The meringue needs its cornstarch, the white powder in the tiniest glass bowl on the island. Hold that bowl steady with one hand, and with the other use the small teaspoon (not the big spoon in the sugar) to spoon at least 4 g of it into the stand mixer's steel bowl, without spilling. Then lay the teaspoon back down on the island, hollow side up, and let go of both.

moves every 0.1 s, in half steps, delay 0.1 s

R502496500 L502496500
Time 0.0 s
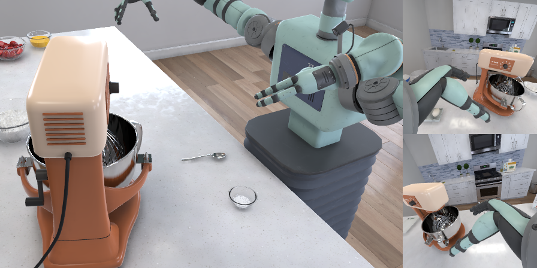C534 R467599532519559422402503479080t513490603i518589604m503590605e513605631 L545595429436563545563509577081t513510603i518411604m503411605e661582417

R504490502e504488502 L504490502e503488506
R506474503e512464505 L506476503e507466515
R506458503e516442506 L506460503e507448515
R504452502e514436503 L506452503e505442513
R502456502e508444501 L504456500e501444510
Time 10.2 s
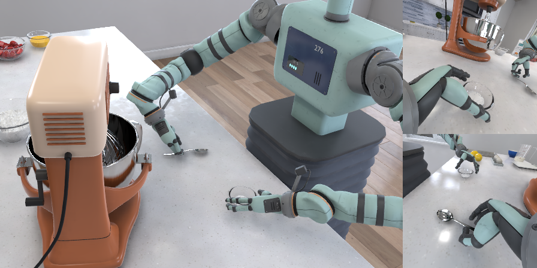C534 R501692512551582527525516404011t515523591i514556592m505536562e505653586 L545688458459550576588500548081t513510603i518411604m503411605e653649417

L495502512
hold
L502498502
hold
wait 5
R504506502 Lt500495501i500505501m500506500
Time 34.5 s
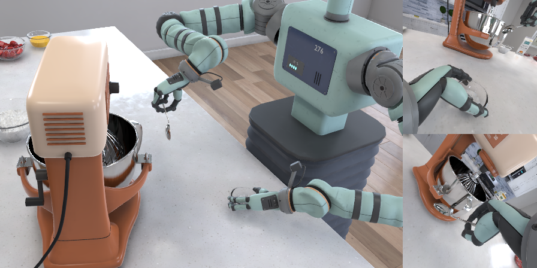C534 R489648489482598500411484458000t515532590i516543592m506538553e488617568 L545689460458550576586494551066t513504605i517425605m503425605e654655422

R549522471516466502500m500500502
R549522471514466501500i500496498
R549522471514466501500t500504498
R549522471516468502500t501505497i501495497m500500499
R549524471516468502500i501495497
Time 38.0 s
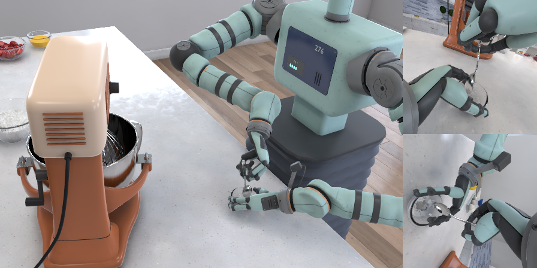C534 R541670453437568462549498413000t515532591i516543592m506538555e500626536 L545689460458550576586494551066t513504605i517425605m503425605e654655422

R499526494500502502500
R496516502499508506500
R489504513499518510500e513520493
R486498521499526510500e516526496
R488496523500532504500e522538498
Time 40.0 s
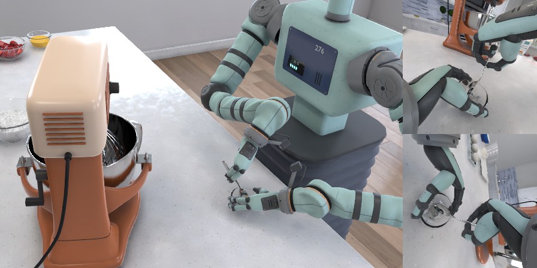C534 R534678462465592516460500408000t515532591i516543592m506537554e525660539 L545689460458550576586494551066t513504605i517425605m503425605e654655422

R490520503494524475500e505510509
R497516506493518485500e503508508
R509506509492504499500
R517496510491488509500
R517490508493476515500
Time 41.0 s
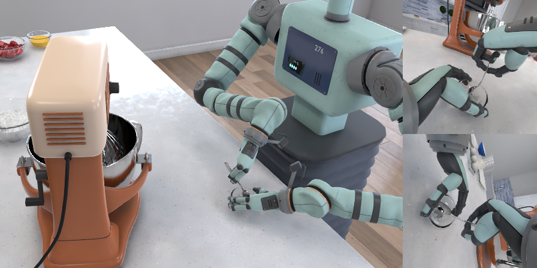C534 R536678462456590505474493404000t516532590i516543591m506538555e520658543 L545689460458550576586494551066t513504605i517425605m503425604e654655422

R507472489511492527500i501496498
R501472494505494513500t501505498i501495497m500500499e496484482
R485474505493496489500t501504499i501496498
R477478510489496473500t500503499i500497498
R477482512487496469500
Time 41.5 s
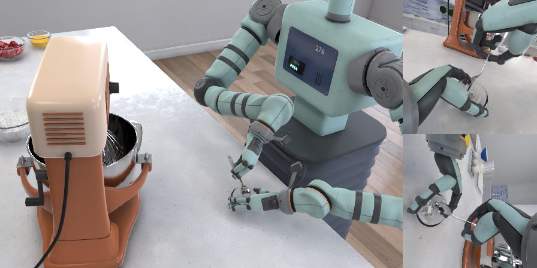C534 R534671461451587504481494402000t515532591i517543592m506538554e517654539 L545689460458550576586494551066t513504605i517425605m503425604e654655422

R483486508490498477500t501503498m500500501
R494490503495500489500
hold
hold
hold
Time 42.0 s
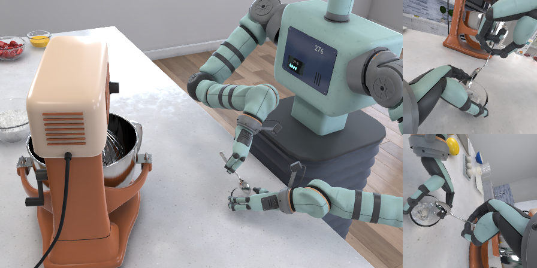C534 R533670461461592499481491402000t516532590i516543591m506538555e514654543 L545689460458550576586494551066t513504605i517425605m503425604e654654422

Rt501504499i501496498
Rt501505498
R500498504i501495497m500500499
Rt500503499i500497498
hold
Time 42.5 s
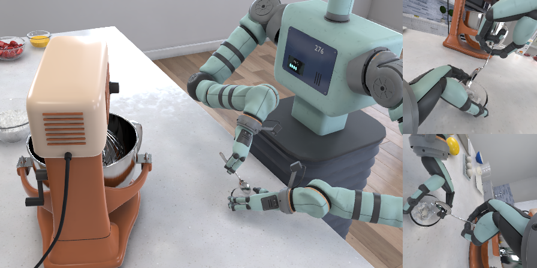C534 R532670461461592500481491402000t516532590i516543592m506538554e514654543 L545689460458550576586494551066t513504605i517425605m503425604e654655422

Rm500500501
hold
hold
R501494510499510492500
R503496514500520484500
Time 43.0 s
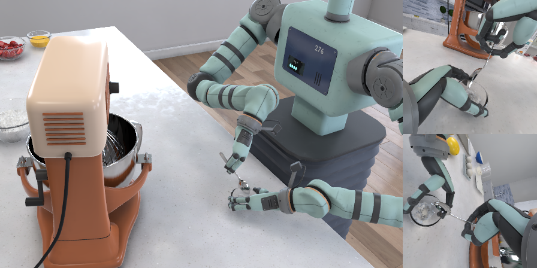C534 R533670462463593500478492403000t515532591i516543592m506538555e515655543 L545689460458550576586494551066t513504605i517425605m503425604e654655422

R501512510499518486500
R498530504499512492500t501504498i501496498
R496538502e495502510
R496538500t501503499
R498534500500500498500
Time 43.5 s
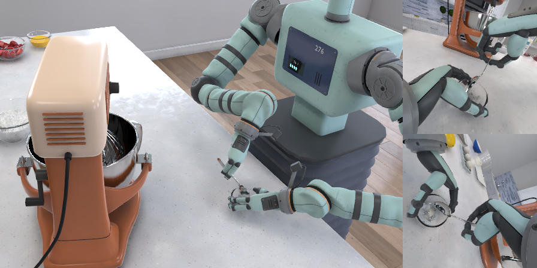C534 R532677463470595503468493406000t515532590i516543592m506538555e517657545 L545689460458550576586494551066t513504605i517425605m503425604e654655422

R500528502502502496500t501504498
R503516510505504490500t500503499
R506508521507508485500
R506504525510510483500
R506504525512510481500
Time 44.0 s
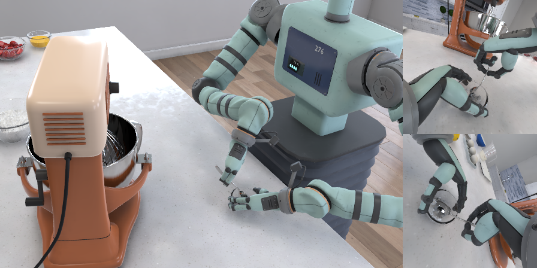C534 R533683465479597509463501407000t515532591i516543592m506538555e518660547 L545689460458550576586494551066t513504605i517425605m503425604e654655422

R506504523512512481500
R504504518514514481500e513506495
R503502512518516482500e496488484
R501500508522518480500e481470472
R499500506522520480500e477464470
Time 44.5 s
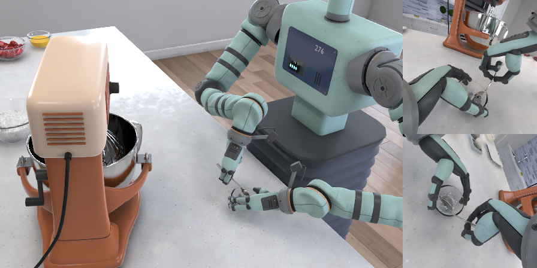C534 R535685470499597524453521414000t515532591i516543592m506538555e521661546 L545689460458550576586494551066t513504605i517425605m503425604e654655422

R500498504522520480500e477462472
R501498506522520480500e470454473
R503498506522522480500e464448474
R501498506520522480500t501505498e468450477
R499500506520522478500t501505497i500495497m500500499e476458482
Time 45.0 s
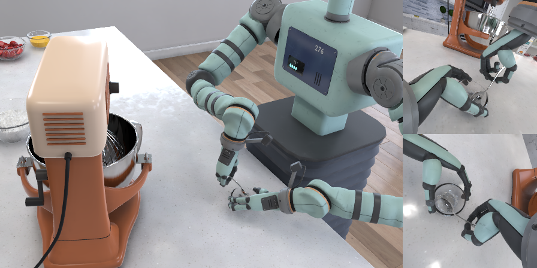C534 R536685472526587543444550434000t515532591i516543592m506538555e511647538 L545689460458550576586494551066t513504605i517425605m503425604e654655422

R501500506518524478500t501506497i501495497
R501500506516524477500i501494496m500500498
R501500506516522477500t501504498i501496498
R503500508516522475500t500503498i500497498m499500500
R503498508514522475500
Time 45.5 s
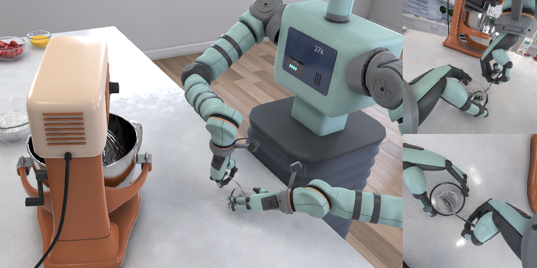C534 R537686473553570548445572457000t516532591i516543592m506538553e509642535 L545689460458550576586494551066t513504605i517425605m503425604e654655422

R505498509512522475500m500500502
R505498509512522475500
R507498509511522473500
R507498509511524473500
R507498509510524475500
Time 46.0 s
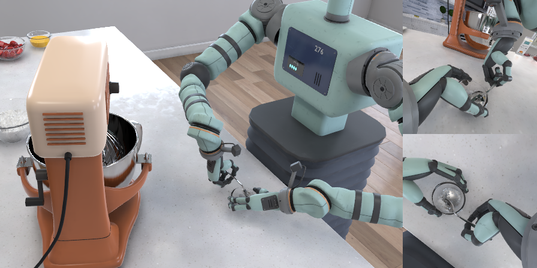C534 R539685474576550542457586475000t516532590i516543592m506538555e509642536 L545689460458550576586494551066t513504605i517425605m503425604e654655422

R507496509508522475500e505516515
R507496509507522473500
R507498507505522470500
R505500507505522470500
R505498507503522472500
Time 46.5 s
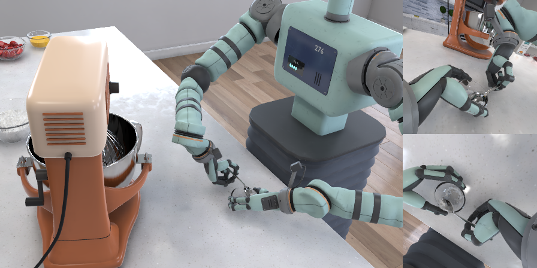C534 R541684475593525527477597489000t516532590i516543592m506538555e509647541 L545689460458550576586494551066t513504605i517425605m503425604e654655422

R505498507503524472500
R505498509503524470500
R507498509503522470500e518534526
R507496507501522472500e524538524
R507496507499520472500
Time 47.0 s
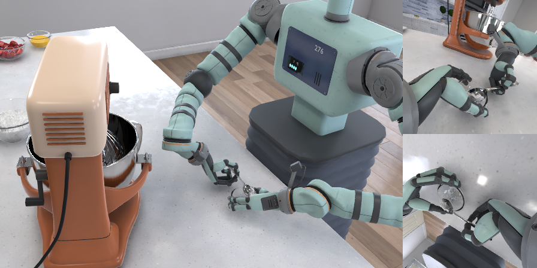C534 R543684476600498506502600494000t516532590i516543592m506538555e512654548 L545689460458550576586494551066t513504605i517425605m503425604e654655422

R507498507497520470500
R507498507497520470500
R507496507495520471500
R506494505493522473500
R502490502488522481500
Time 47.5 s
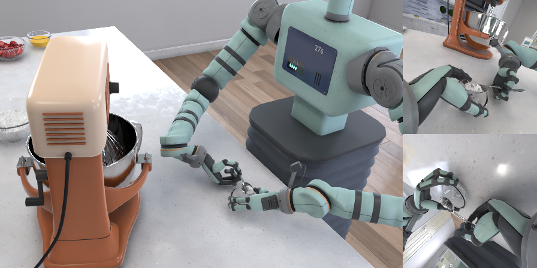C534 R545682476595471487528595488000t516532590i516543592m506538555e518662555 L545689460458550576586494551066t513504605i517425605m503425604e654654422

R498488500485520491500
R498492500488512497500
hold
hold
R502496502
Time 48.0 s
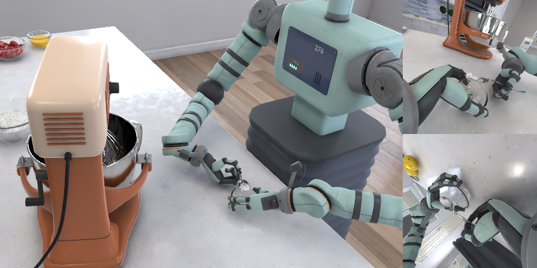C534 R544681475591463479532592476000t516532590i516543591m506538555e522667561 L545689460458550576586494551066t513504605i517425605m503425604e654654422

hold
hold
hold
hold
hold
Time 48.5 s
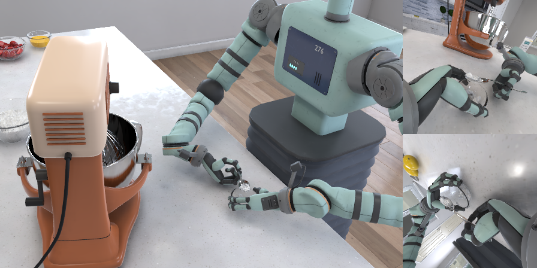C534 R544681475591463479532592476000t516532590i516543591m506538555e522667561 L545689460458550576586494551066t513504605i517425605m503425604e654654422

hold
hold
hold
hold
hold
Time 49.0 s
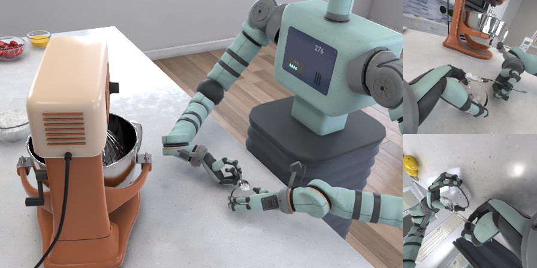C534 R544681475591463479532592476000t516532590i516543591m506538555e522667561 L545689460458550576586494551066t513504605i517425605m503425604e654654422

hold
hold
hold
hold
hold
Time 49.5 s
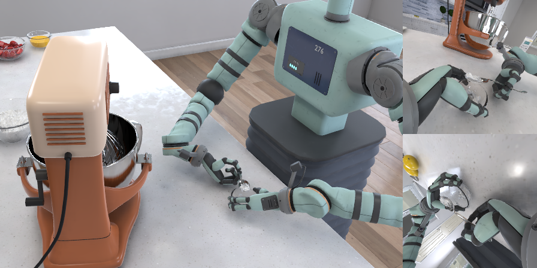C534 R544681475591463479532592476000t516532590i516543591m506538555e522667561 L545689460458550576586494551066t513504605i517425605m503425604e654654422

hold
hold
hold
hold
hold
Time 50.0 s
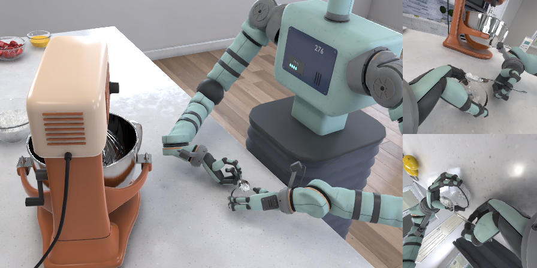C534 R544681475591463479532592476000t516532590i516543591m506538555e522667561 L545689460458550576586494551066t513504605i517425605m503425604e654654422

hold
hold
hold
hold
hold
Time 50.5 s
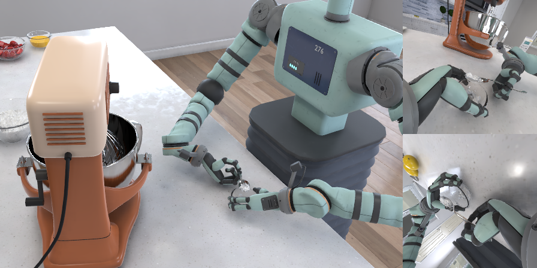C534 R544681475591463479532592476000t516532590i516543591m506538555e522667561 L545689460458550576586494551066t513504605i517425605m503425604e654654422

hold
hold
hold
hold
hold
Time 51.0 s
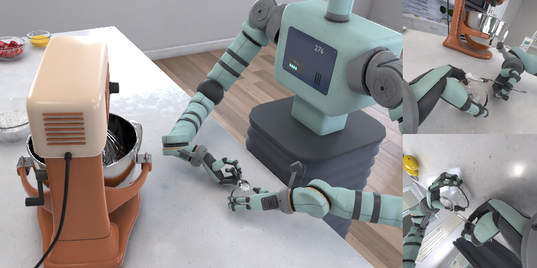C534 R544681475591463479532592476000t516532590i516543591m506538555e522667561 L545689460458550576586494551066t513504605i517425605m503425604e654654422

hold
Rt499503499i501496498
hold
hold
hold
